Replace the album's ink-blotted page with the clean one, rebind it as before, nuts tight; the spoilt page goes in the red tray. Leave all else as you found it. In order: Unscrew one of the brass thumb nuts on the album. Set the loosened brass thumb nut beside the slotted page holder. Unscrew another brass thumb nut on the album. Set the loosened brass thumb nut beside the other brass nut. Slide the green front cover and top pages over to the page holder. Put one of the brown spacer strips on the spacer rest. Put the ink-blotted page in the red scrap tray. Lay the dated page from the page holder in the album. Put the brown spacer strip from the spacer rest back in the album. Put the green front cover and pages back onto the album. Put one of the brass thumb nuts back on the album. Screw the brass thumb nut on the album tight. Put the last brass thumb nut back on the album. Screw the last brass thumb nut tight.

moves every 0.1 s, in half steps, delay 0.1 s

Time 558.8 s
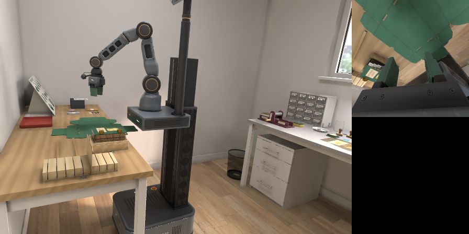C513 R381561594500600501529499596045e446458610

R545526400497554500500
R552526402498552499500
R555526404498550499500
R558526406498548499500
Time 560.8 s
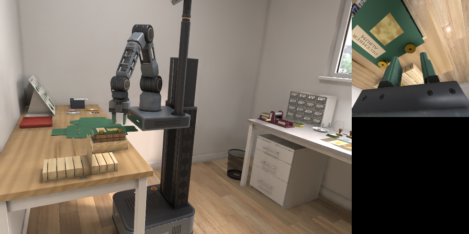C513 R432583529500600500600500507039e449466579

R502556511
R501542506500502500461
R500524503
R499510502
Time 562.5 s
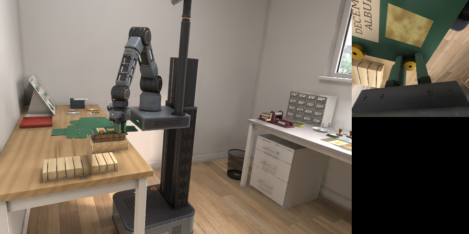C513 R433592530500600500537500593022e447470573

R500500500500390500500
R500500500499390502500
R500500500499388502500
R498500499500388500500
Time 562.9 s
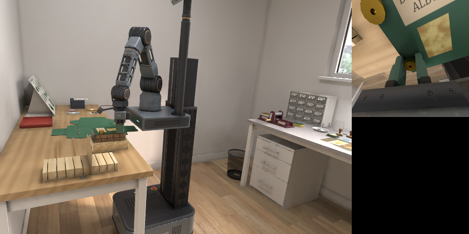C513 R433592530500600500458500591022e447470573

R498500499500388500500
R500500500499390502500
R500500500499390502500
R500500500500388500500
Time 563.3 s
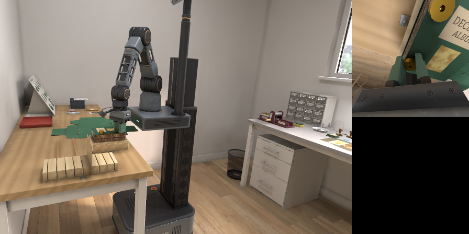C513 R433592530500600500405500532022e447470573

R500500500500388500500
R500500500499390502500
R500500500499390502500
R500500500499390502500
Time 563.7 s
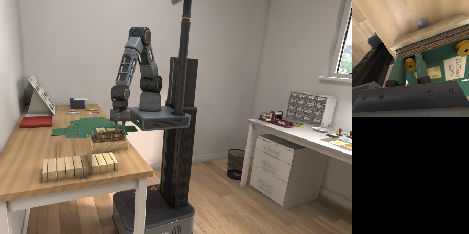C513 R433592530500600500412500453022e447470573

R500500500499390502500
R500500500499388502500
R500500500499388502500
R500500500499390502500
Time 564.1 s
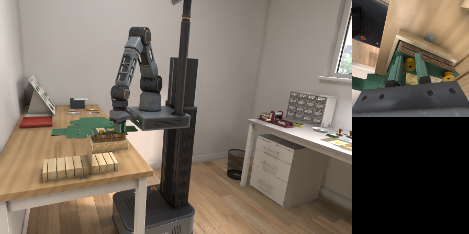C513 R433592530501600500473501404022e447470573

R500500500499388502500
R500500500499390502500
R500500500499390502500
R500500500499390502500
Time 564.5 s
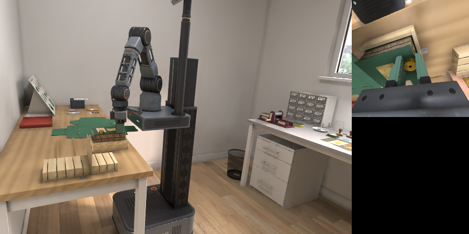C513 R433592530500600501551500414022e447470573

R500500500499396502510
R500500500499434502508
R500500500500476500500
R500500500500496500500
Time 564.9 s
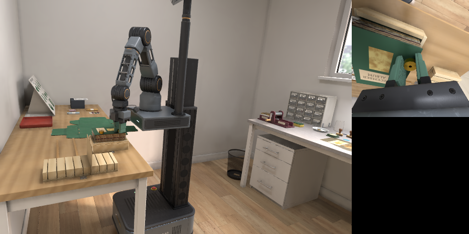C513 R433592530500600501586500449025e447470573

hold
hold
R500500500500508500500
R500500500500546500500
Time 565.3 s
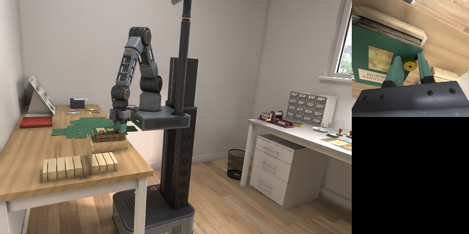C513 R433592530500600501585500447030e447470573

R500500500498588499500
R500500500498610499500
R499500502500614500500
R500500500500614500500
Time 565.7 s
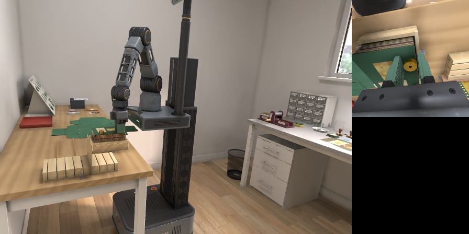C513 R433592530500600500529500404030e447470573

R500500500500614500500
R500498500500614500500
R500500500500612500500
R500500500500612500500
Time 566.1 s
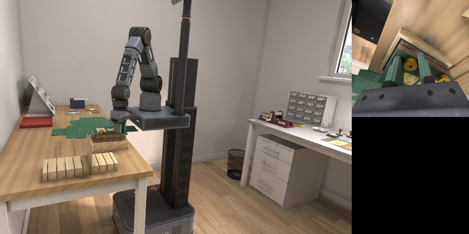C513 R433592530500600500449500414030e447470573

R500500500498614499500
R500500500498614499500
R500500500501614498500
R500500500501612498500
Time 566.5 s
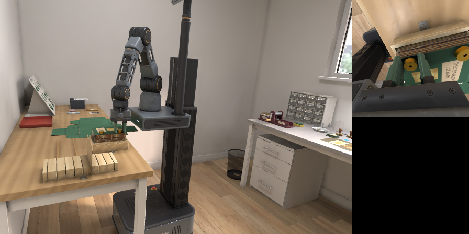C513 R433592530500600500402500480030e447470573

R500500500500612500500
R499500502500614500500
R500500500498614499500
R500500500498614499500
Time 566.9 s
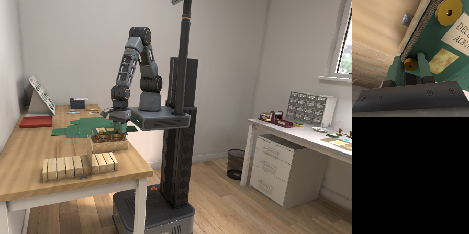C513 R433592530500600500419500559030e447470573

R500500500500614500500
R500500500500614500500
R500500500500614500500
R500498500498612499500
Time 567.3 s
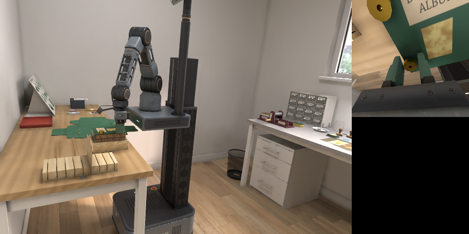C513 R433592530500600500490500599030e447470573

R500498500498614499500
R500500500500614500500
R500500500501614498500
R500500500498612499500
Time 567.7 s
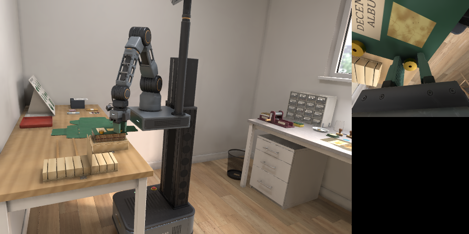C513 R433592530500600500566500575030e447470573

R499500502498614499500
R500500500500614500500
R500500500500606500470
R500500500500570500500
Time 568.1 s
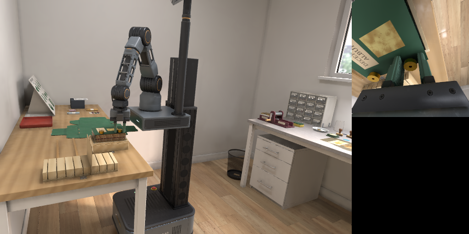C513 R433592530500600500600500503030e447470573

R500500500500532500500
hold
R500500500
hold
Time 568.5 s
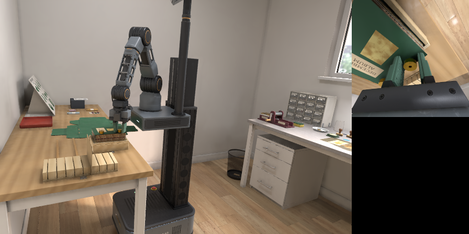C513 R433592530500600500599500489029e447470573

hold
hold
hold
R500500500500454500500
R500500500500408500500
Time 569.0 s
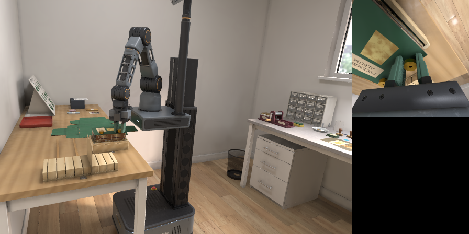C513 R433592530500600500600500492024e447470573

R500500500500388500500
R500500500500386500500
R500500500500386500500
R500500500500386500500
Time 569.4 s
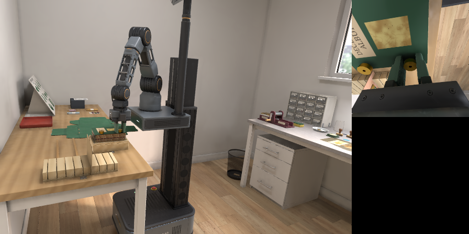C513 R433592530500600500574500567024e447470573

R500500500502386501500
R500500500500386503500
R500500500499386502500
R500500500500386500500
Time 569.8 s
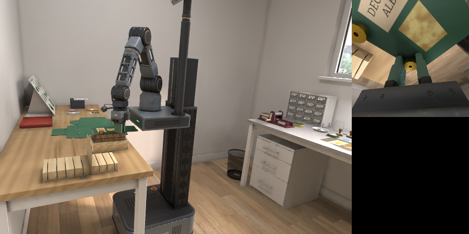C513 R433592530500600500500500600024e447470573

R500500500500386500500
R500500500500384500500
R500500500500384500500
R500500500499386502500
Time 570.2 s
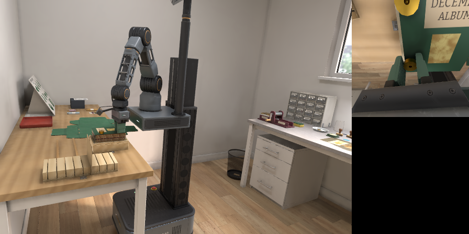C513 R433592530500600500425500567024e447470573

R500500500499386502500
R500500500500386500500
R500500500502386501500
R500500500500386503500
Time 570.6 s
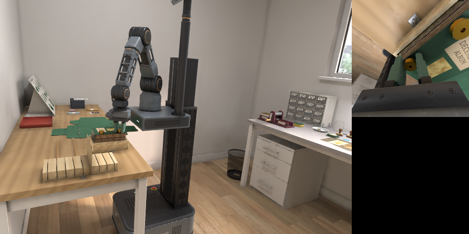C513 R433592530501600500401501490024e447470573

R500500500499386502500
R500500500499384502500
R500500500499384502500
R500500500499386502500
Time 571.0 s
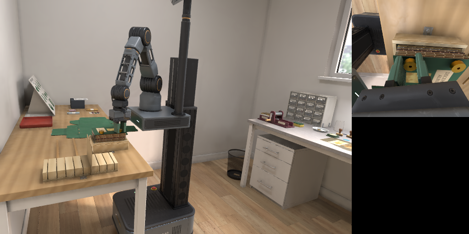C513 R433592530501600500442501419024e447470573

R500500500499386502500
R500500500499386502500
R500500500499386502500
R500500500499386502500
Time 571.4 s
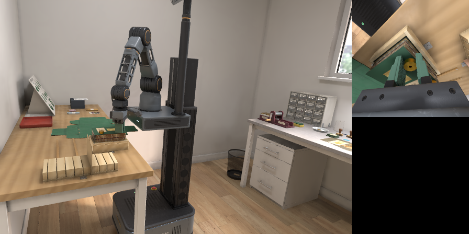C513 R433592530500600501521501402024e447470573

R500500500499386502500
R500500500500394500510
R500500500500432500507
hold
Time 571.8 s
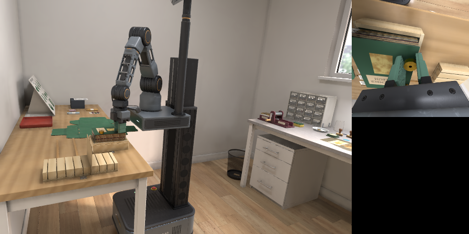C513 R433592530500600501583500445024e447470573

hold
hold
hold
R500500500500508500500
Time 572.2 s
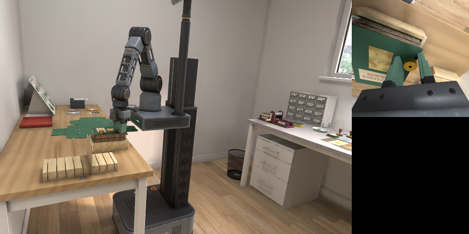C513 R433592530500600500586500449031e447470573

R500500500500546500500
R500500500498588499500
R500500500498608499500
R499498502500612500500
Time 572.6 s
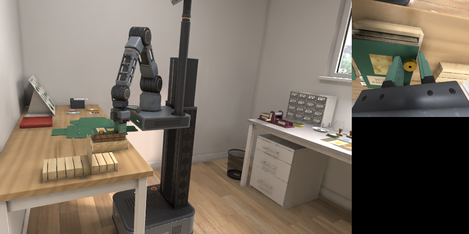C513 R433592530500600500557500418031e447470573

R498498499500614500500
R500500500500614500500
R500502500500614500500
R500500500500612500500
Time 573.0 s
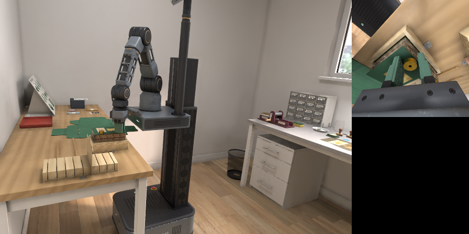C513 R433592530500600500477500403031e447470573

R500500500498612499500
R500500500498614499500
R500500500501614498500
R500500500501614498500
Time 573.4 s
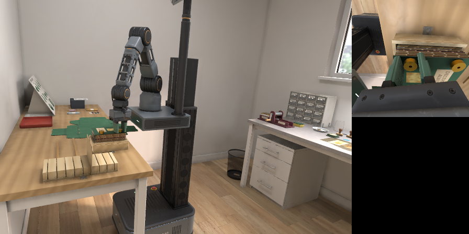C513 R433592530500600500413500451031e447470573

R500500500500612500500
R499500502500612500500
R500500500498614499500
R500500500498614499500
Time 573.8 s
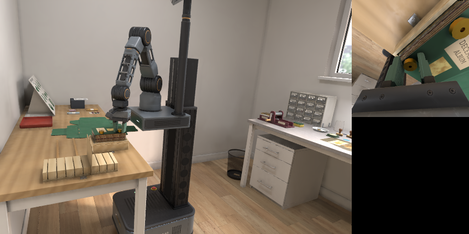C513 R433592530500600500405500531031e447470573

R500498500500612500500
R500498500500614500500
R500500500500614500500
R500500500498612499500
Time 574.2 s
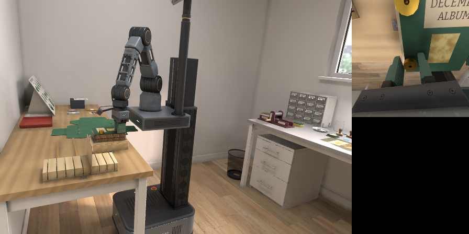C513 R433592530500600500460500591031e447470573

R500500500498614499500
R500500500500614500500
R500500500501614498500
R500500500498614499500
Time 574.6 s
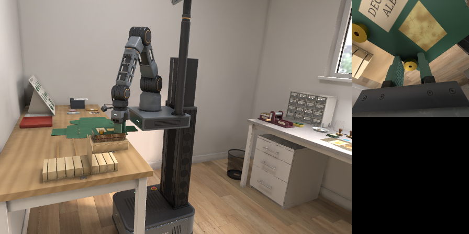C513 R433592530500600500540500592031e447470573

R499500502498614499500
R500500500500612500500
R500500500500612500500
R500500500500606500469
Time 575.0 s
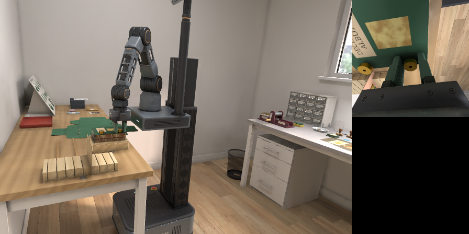C513 R433592530500600500595500532031e447470573

R500500500500572500500
R500500500500532500500
hold
hold
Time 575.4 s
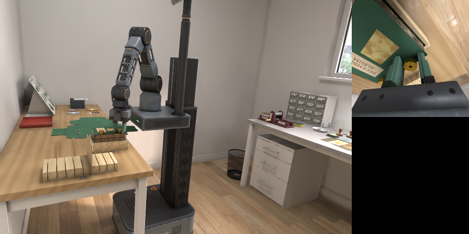C513 R433592530500600500599500489025e447470573

R500500500500500500500
hold
hold
hold
R500500500500454500500
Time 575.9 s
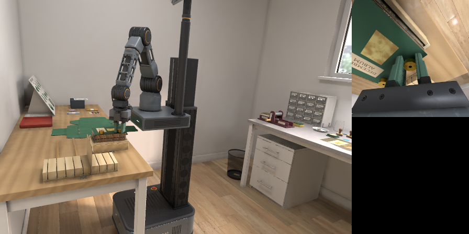C513 R433592530500600500599500489022e447470573

R500500500500408500500
R500500500500388500500
R500500500500386500500
R500500500500386500500
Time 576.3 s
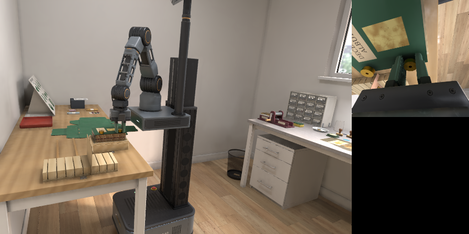C513 R433592530500600500581500559022e447470573

R500500500500386500500
R500500500500386500500
R500500500502386501500
R500500500500386503500
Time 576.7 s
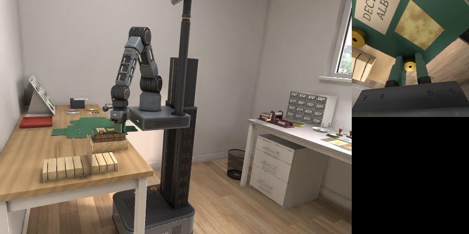C513 R433592530500600500510500599022e447470573

R500500500499386502500
R500500500500386500500
R500500500500386500500
R500500500500386500500
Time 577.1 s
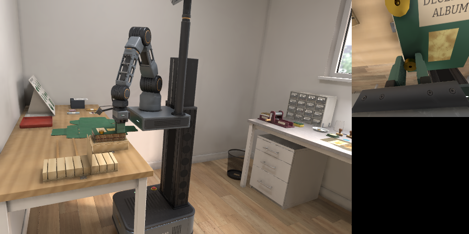C513 R433592530500600500433500574022e447470573

R500500500500386500500
R500500500499386502500
R500500500499384502500
R500500500500386500500
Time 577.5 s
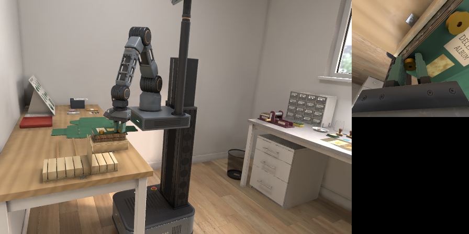C513 R433592530500600500400500500022e447470573

R500500500500386500500
R500500500499386502500
R500500500499386502500
R500500500499386502500
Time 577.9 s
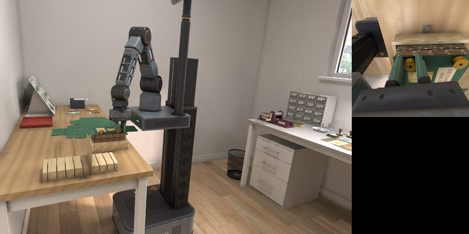C513 R433592530501600500433501426022e447470573

R500500500499386502500
R500500500499386502500
R500500500499386502500
R500500500499386502500
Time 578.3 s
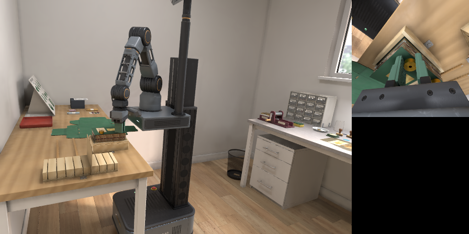C513 R433592530501600501510501401022e447470573

R500500500499386502500
R500500500499386502500
R500500500499392502510
R500500500499432502508
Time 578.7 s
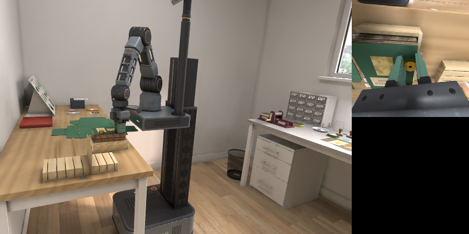C513 R433592530500600501580500440022e447470573

R500500500500474500500
hold
hold
hold
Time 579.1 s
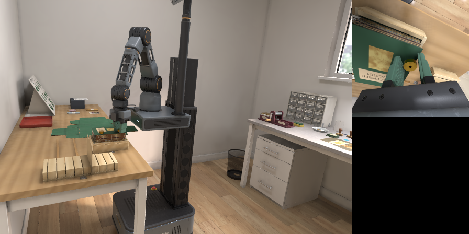C513 R433592530500600501586500449030e447470573

R500498500499508502500
R500500500500546500500
R500500500498588499500
R497500500498610499500
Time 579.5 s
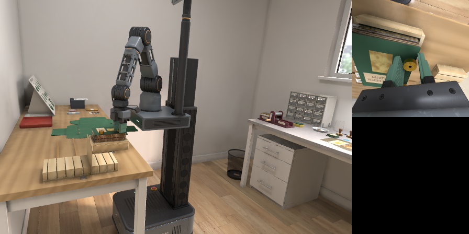C513 R433592530500600500565500424030e447470573

R499500502500614500500
R500500500500614500500
R501500498500612500500
R500500500500614500500
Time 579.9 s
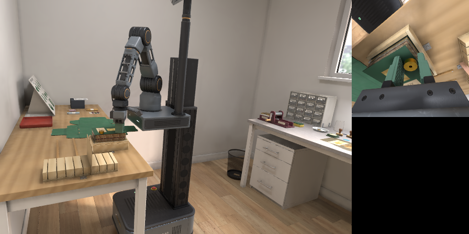C513 R433592530500600500488500401030e447470573

R500500500500614500500
R500500500498614499500
R500500500498614499500
R499500502501614498500
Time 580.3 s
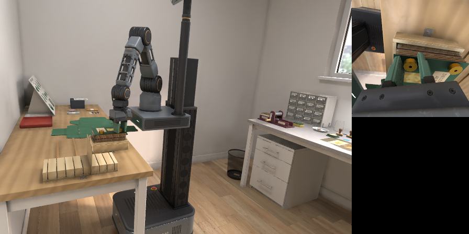C513 R433592530500600500418500442030e447470573

R500500500501614498500
R500500500500614500500
R500498500500612500500
R500498500498612499500
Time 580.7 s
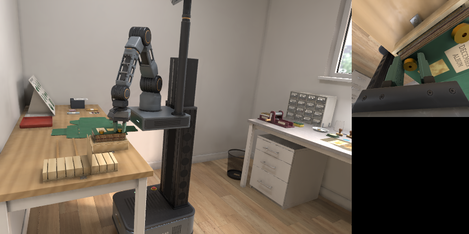C513 R433592530500600500402500521030e447470573

R500500500498614499500
R500500500500614500500
R500500500500614500500
R500500500500614500500
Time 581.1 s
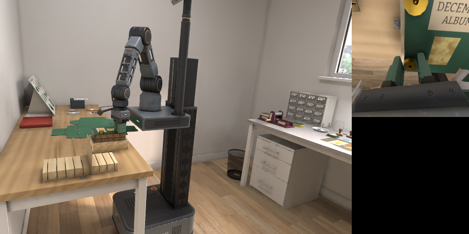C513 R433592530500600500450500587030e447470573

R500500500498614499500
R500500500498612499500
R500500500501612498500
R500500500501614498500
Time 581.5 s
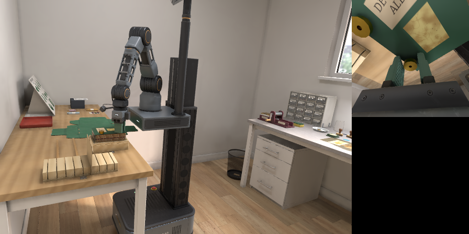C513 R433592530500600500530500595030e447470573

R500500500500614500500
R499500502500612500500
R500500500500614500500
R500500500500614500500
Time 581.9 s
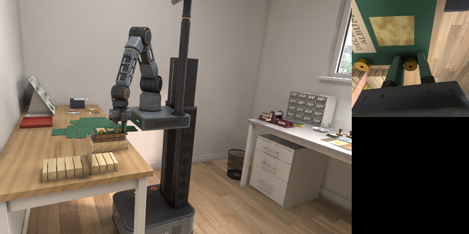C513 R433592530500600500591500541030e447470573

R500500500500606500470
R500500500500570500500
R500500500500532500500
hold
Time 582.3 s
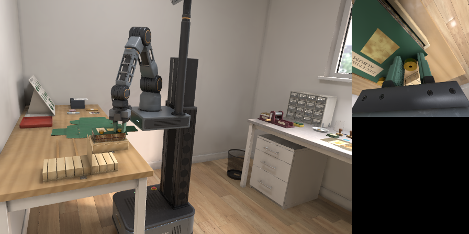C513 R433592530500600501599500489024e447470573

hold
hold
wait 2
R500500500500454500500
R500500500500406500500
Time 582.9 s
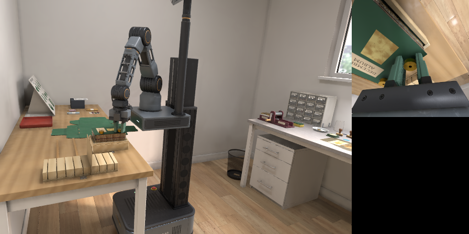C513 R433592530500600501600500501024e447470573

R500500500500388500500
R500500500500386500500
R500500500500386500500
R500500500500386500500
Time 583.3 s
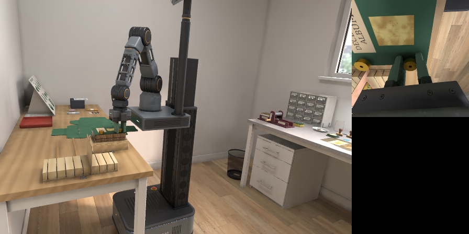C513 R433592530500600501567500575024e447470573

R500500500500386500500
R500500500499386502500
R500500500499386502500
R500500500500386500500
